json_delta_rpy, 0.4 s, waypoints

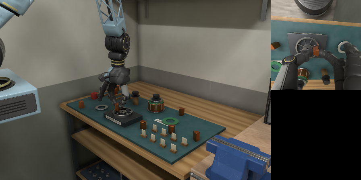R 561 46 86, 0 7 -100, -7 100 7, 15, tips 0 -20 175, 30 98 175, 0 18 178, -30 98 175. Camera -25 -826 497, 59 74 -32, 78 -63 -3

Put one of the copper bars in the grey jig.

{"arm": {"position": {"x": 0.5, "y": 0.0, "z": -7.2}, "grip": 0.00, "thumb": {"thumb_x": 0.0, "thumb_y": 8.9, "thumb_z": -3.3}, "index": {"index_x": 0.0, "index_y": 0.0, "index_z": -1.0}, "middle": {"middle_x": 0.0, "middle_y": -15.0, "middle_z": -6.0}, "ring": {"ring_x": 0.0, "ring_y": 0.0, "ring_z": -1.0}}}
